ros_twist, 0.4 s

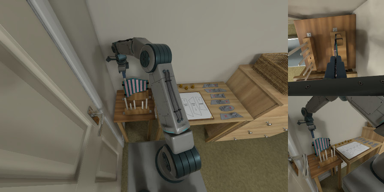R 639 246 247, 0 0 -100, 100 0 0, 2. Camera 0 144 783, 63 -5 -78, -8 -100 0

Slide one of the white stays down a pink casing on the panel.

twist: {linear: {x: 0.000, y: 0.001, z: -0.057}, angular: {x: 0.00, y: 0.00, z: 0.00}}
gripper: {position: 0.000}
